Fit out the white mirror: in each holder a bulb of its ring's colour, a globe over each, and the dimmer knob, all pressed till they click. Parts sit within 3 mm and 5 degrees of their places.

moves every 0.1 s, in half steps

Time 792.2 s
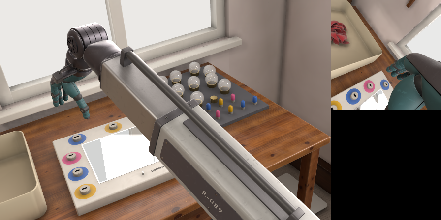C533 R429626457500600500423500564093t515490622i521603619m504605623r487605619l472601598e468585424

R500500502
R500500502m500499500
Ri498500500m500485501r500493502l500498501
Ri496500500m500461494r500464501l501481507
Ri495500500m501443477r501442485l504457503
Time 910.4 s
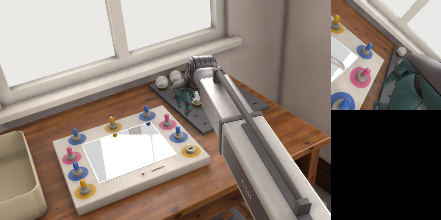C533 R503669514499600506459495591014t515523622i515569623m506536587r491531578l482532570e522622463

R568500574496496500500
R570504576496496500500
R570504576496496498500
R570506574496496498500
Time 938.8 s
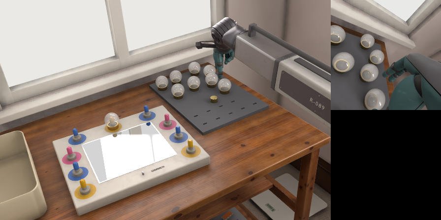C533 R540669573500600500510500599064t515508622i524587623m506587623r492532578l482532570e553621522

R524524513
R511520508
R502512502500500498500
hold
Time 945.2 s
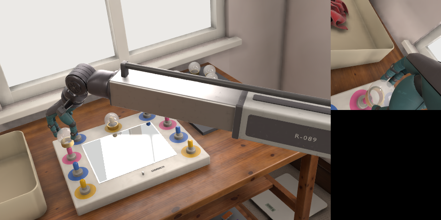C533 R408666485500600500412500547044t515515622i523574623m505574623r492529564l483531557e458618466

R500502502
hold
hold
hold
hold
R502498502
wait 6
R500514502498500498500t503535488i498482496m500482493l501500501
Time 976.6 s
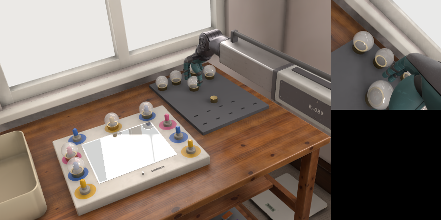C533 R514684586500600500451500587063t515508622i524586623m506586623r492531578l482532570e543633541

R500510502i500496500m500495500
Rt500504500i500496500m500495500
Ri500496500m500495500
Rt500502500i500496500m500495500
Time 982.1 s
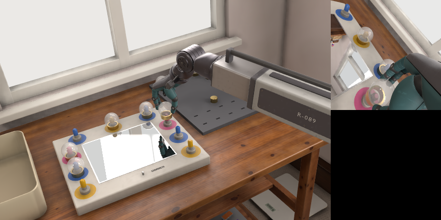C533 R486672520499600499425500566042t514517622i524574623m507574623r492529565l483531557e528624487

R500536500t505544482i496475494m498475491r500500497l501500499
R500530500t505538486i497479495m498479493
R500522502r500500498
R500520502
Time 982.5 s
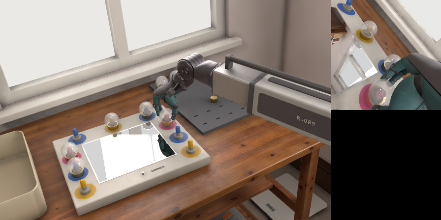C533 R486678519499600499425500566043t514516622i524574623m506574623r492528564l483531556e528629487

R502518502
R502516500
R502520500t505541484i497477495m500478492l500500501
R502524500t506545481i497474494m500475491
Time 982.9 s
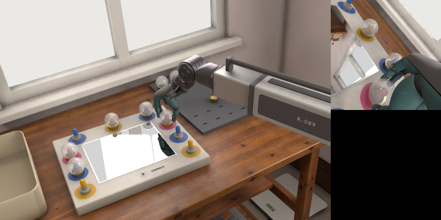C533 R486680519499600500425499566042t514517622i524574623m506574623r492528564l483531556e528631487

R502526500498500498500t506548477i497472492m499473488
R500526500t507550476i497470492m499471488
hold
hold
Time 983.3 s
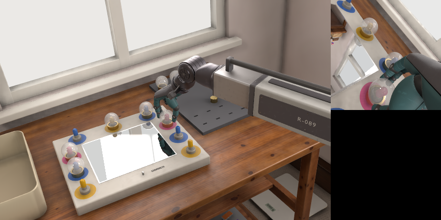C533 R487680520499600500425499566042t515517622i526573623m509574623r492528564l483531556e528631487

hold
R501524496498500498500
hold
hold
R498514498t504540485i496478495m496478493
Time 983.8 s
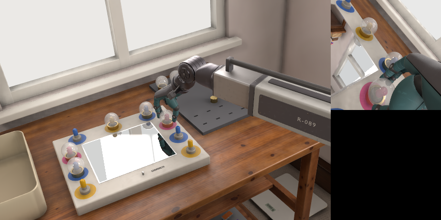C533 R487680520499600500425499567042t515517622i526573623m510574623r492528564l483531556e528631487

R498504498t501515497i498493499m498492498r500500499
R498500500t501500500i500501500m501500500r500500501
R498498500t501499500m502501500r499500500
R498496500i500501500r500500499
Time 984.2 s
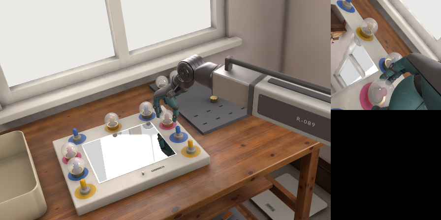C533 R486680520500600499425500566047t514514622i526575623m510576623r492528564l483531556e528630487

R498492500t500500499m501501500r500500499
R498484500t501499499i500503500m501502499
R500472502t501496499i500506500m500506499r500500503l500500503
R504456511t501495500i499508500m498509500r500499505l500500505
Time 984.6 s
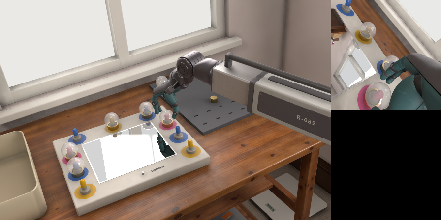C533 R486675520500600499425501566054t515511621i526580623m510581623r492528566l483531558e528627487

R512442523500502500500t500495500i498509499m497510500r499502509l500501510
R524436547500506500500m497506500r499501506l500501506
R536442570500510500500t500499500i499503500m498501500
R547464590500516500500r500501503l500500505
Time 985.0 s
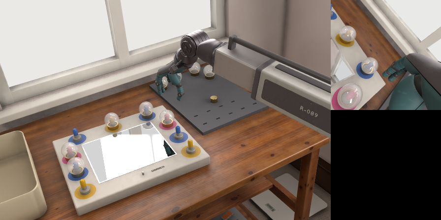C533 R491663529500600499428500569065t515507622i524587623m507588623r492529573l482531565e531617494

R551486599500518500500r500501503l500501506
R553502601500520500500t500501500r500501503l500501504
R553508601500522498500r500501502l500501502
R553508601502524498500l500501502
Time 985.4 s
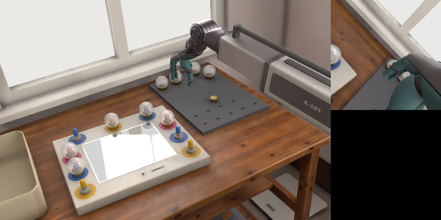C533 R503662552500600499440501580064t515508622i524587623m507587623r492531578l482532569e537615511

R551508599502524500500
R551510599502526500500
R551508601502526498500
R553508601502524498500
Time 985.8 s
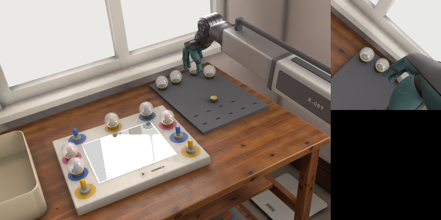C533 R515664574500600499456500590064t515508622i524587623m507587623r492531578l482532570e542617527

R551508601500522500500
R551510599500520500500
R552510597502520498500
R548514592502516498500
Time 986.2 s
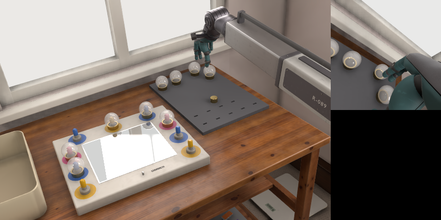C533 R526666595500600499470501595064t515508622i524587623m507587623r492531578l482532570e548618545

R540518582502512498500
R531522563
R524526545502504500500
R514526525
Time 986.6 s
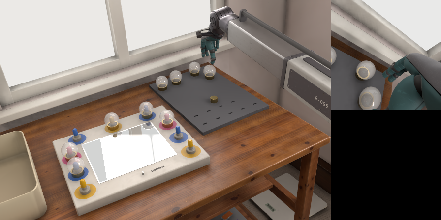C533 R533671607500600500474500597064t515508622i524587623m507587623r492531578l482532571e552622557

R504520511
R501510504
hold
hold
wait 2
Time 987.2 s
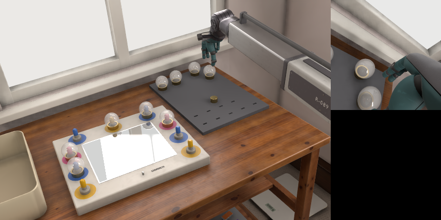C533 R533673608500600500474500597064t515508622i524587623m507587623r492531578l482532570e553624558

R498500500
R498500498
hold
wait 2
R498512500
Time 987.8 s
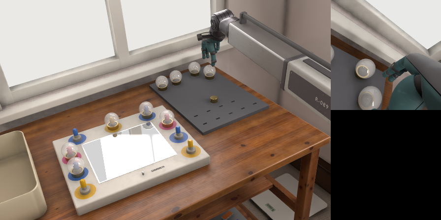C533 R533673608500600500474500597064t515508622i524587623m507587623r492531578l482532571e553624558

R498526500
R498538502
R498542502
R498536502
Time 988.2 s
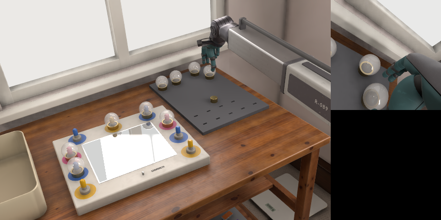C533 R533680608500600500475500597064t515508622i524587623m507587623r492531578l482532571e553631558

R498528500i500499500m500498500
R498516500t500503500i500496500m500495500
R500508500i500496500m500495500
R500504500t500503500i500496500m500495500
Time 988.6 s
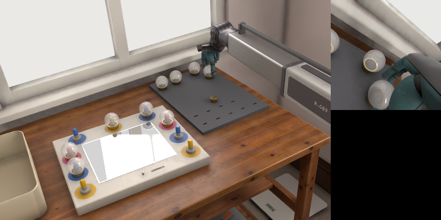C533 R532684608500600500474500597058t515510622i524584623m506583623r492531578l482532571e553634558

Rt500503500i500496500m500495500
Rt500503500i500496500m500495500
Rt500503500i500496500m500495500
Rt500503500i500496500m500495500
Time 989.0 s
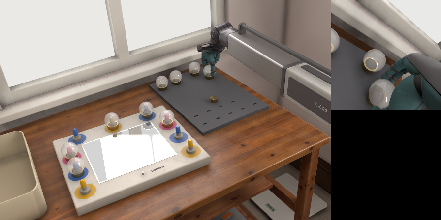C533 R533685608500600500474500597049t515514622i524579623m506577623r492531578l482532571e553635558

Rt500504500i500496500m500498500
Rt500499500i500495500m500500499
Ri500494500
Rt500506499i500497499m500496499l501500500
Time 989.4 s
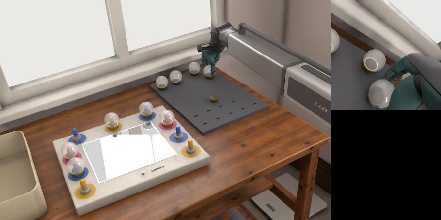C533 R533685608500600500474500597048t515513622i524575623m506576622r492531578l482532571e553634558

Rt501516498i499495499m500492499r500499496l501499497
Rt501523495i499492499m500489498l502499496
Rt501523495i499490499r500499496
Ri499489499m499488497r500499496l502499496
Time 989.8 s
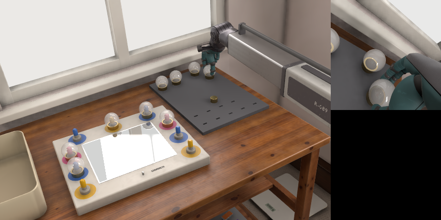C533 R533685608500600500474500597044t515516622i524575623m507575623r492530575l483531567e553634558

Ri498488498r500499496l501499496
R500498500t502522495r500499496l501499496
R498488500r500499496l501499496
R498476498i499490499r500499496l501500497
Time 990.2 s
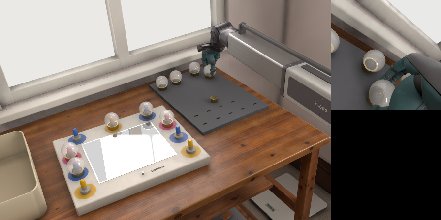C533 R532684608500600500474500597044t515516622i524574623m506575623r492529571l484530562e553634558

R494458487r500499496
R489444472500498500500r500499496l500501498
R480442443498494500500
R472446422498492500500
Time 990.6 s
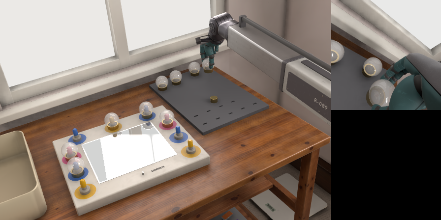C533 R530673601500600500473500596044t515516622i524574623m506575623r492528567l483530558e551624552

R467462404500490500500i499489498r500500497l500501499
R464478398500486500500
R464490396498484500500
R462492396498484500500
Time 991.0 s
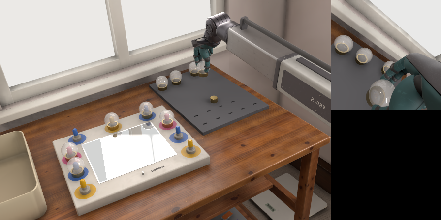C533 R524668583500600500465500594043t515516622i524574623m506575623r492528565l483531557e548620533

R464492396500484500500
R462492396500482500500
R462492398498480500500r499501498
R464492398498480500500
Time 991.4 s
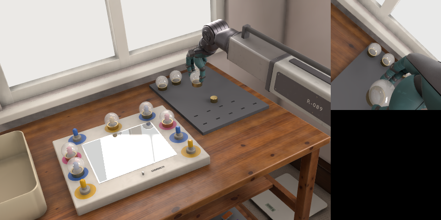C533 R515665558500600501452499588043t515516622i524574623m506575623r492528564l483531557e545619514

R464492396498482500500
R464492396498482500500
R462492398498482502500
R462492398498482502500
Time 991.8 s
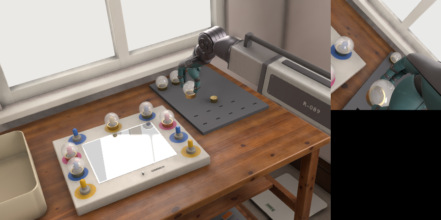C533 R507664535500600501441500581043t515516622i524574623m506575623r492528564l483531556e542617495

R464492396498484500500
R464494398498486500500
R465496404500488500500
R467500413500490502500
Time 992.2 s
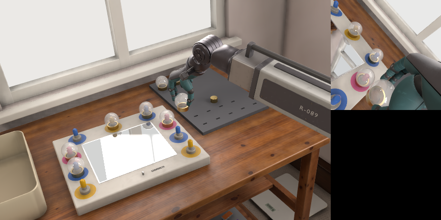C533 R499662513500600501433500574043t515516622i524574623m506575623r492528564l483531556e539616478

R475508426498494502500
R480514443498496500500
R486516467
R493516484
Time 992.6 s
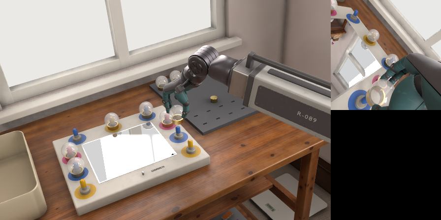C533 R495664500500600501430500572043t515516622i524574623m506575623r492528564l483531556e536619467

R497510495
hold
hold
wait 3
R501500504
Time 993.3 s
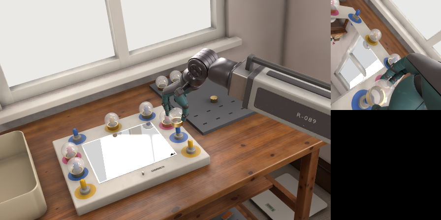C533 R495666500500600500430500572043t515516622i524574623m506575623r492528564l483531556e536620467

Rt503522495i498489498m500487496
hold
hold
hold
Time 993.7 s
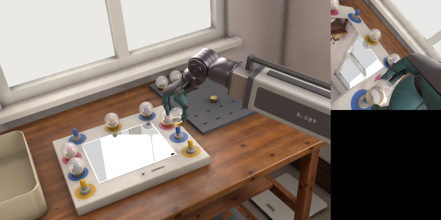C533 R495666500500600500430500572044t516516622i523574623m506574623r492528564l483531556e536619467

hold
hold
R500516502t502535489i498483497m500482494r500501499l501500502
R500532502t505549478i497474494m500474490
R500542502t505550477i497474493m499474489l501499501
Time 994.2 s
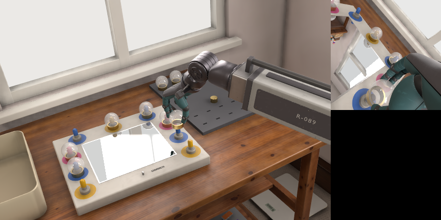C533 R495669500500600500430500572042t516516622i523573623m507574622r492529564l483532557e536622467

R500540502t505550476i498473492m499472488
R500536502i498472492m499472488
R500530502
R500524502
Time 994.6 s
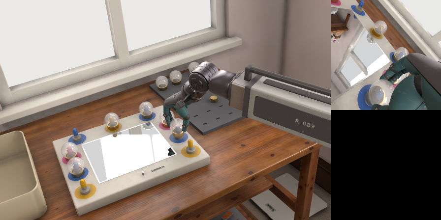C533 R495677500500600500430500572042t515516622i525572623m508574622r492529564l483531557e537628467

R500518502
R500516500
R502516500
R502518500498498500500
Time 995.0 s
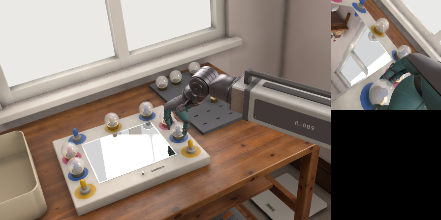C533 R495680500500600501430499572042t515517622i525573623m508574622r492529564l483531557e537631467

R502522500
R502524500
R502524500
hold
